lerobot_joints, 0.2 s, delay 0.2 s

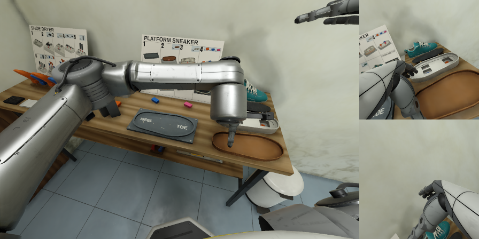R joints 10 83 50 132 -125 96 -57, 474 -455 417, 93 22 -30, 24 -97 4, 104, tips 9 -10 133, 25 112 135, 7 113 135, -11 113 131. L joints 94 7 -69 99 -126 79 -87, 408 -282 86, -10 -22 -97, -92 40 0, 104, tips 8 20 128, 25 -122 129, 6 -122 130, -11 -123 126. Torso joints 565. Base. Camera 132 -21 484, 67 -15 -73, -23 -97 0
{"right_j1.pos": 9.9, "right_j2.pos": 83.2, "right_j3.pos": 49.7, "right_j4.pos": 132.4, "right_j5.pos": -124.8, "right_j6.pos": 96.2, "right_j7.pos": -57.3, "right_grip.pos": 100, "right_thumb_x.pos": 8.8, "right_thumb_y.pos": -10.0, "right_thumb_z.pos": 133.1, "right_index_x.pos": 24.9, "right_index_y.pos": 112.2, "right_index_z.pos": 134.9, "right_middle_x.pos": 6.5, "right_middle_y.pos": 112.7, "right_middle_z.pos": 135.3, "right_ring_x.pos": -11.4, "right_ring_y.pos": 113.1, "right_ring_z.pos": 131.3, "left_j1.pos": 94.1, "left_j2.pos": 7.2, "left_j3.pos": -69.1, "left_j4.pos": 98.6, "left_j5.pos": -125.6, "left_j6.pos": 78.7, "left_j7.pos": -86.7, "left_grip.pos": 100, "left_thumb_x.pos": 7.7, "left_thumb_y.pos": 19.6, "left_thumb_z.pos": 127.7, "left_index_x.pos": 24.7, "left_index_y.pos": -121.9, "left_index_z.pos": 129.3, "left_middle_x.pos": 6.4, "left_middle_y.pos": -122.1, "left_middle_z.pos": 129.9, "left_ring_x.pos": -11.2, "left_ring_y.pos": -122.7, "left_ring_z.pos": 125.8, "t1.pos": 564.6, "forward.pos": 0.0, "left.pos": 0.0, "turn_left.pos": 0.0}

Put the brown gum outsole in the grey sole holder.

{"right_j1.pos": 9.7, "right_j2.pos": 82.8, "right_j3.pos": 49.9, "right_j4.pos": 132.6, "right_j5.pos": -125.0, "right_j6.pos": 96.1, "right_j7.pos": -57.5, "right_grip.pos": 100, "right_thumb_x.pos": 8.8, "right_thumb_y.pos": -9.9, "right_thumb_z.pos": 133.1, "right_index_x.pos": 24.9, "right_index_y.pos": 112.2, "right_index_z.pos": 134.9, "right_middle_x.pos": 6.5, "right_middle_y.pos": 112.7, "right_middle_z.pos": 135.4, "right_ring_x.pos": -11.4, "right_ring_y.pos": 113.0, "right_ring_z.pos": 131.4, "left_j1.pos": 93.2, "left_j2.pos": 0.8, "left_j3.pos": -67.7, "left_j4.pos": 94.4, "left_j5.pos": -128.6, "left_j6.pos": 82.7, "left_j7.pos": -87.3, "left_grip.pos": 100, "left_thumb_x.pos": 7.8, "left_thumb_y.pos": 19.5, "left_thumb_z.pos": 128.1, "left_index_x.pos": 24.7, "left_index_y.pos": -121.4, "left_index_z.pos": 129.8, "left_middle_x.pos": 6.4, "left_middle_y.pos": -121.6, "left_middle_z.pos": 130.1, "left_ring_x.pos": -11.2, "left_ring_y.pos": -122.8, "left_ring_z.pos": 125.8, "t1.pos": 566.4, "forward.pos": 0.0, "left.pos": -0.3, "turn_left.pos": 0.0}
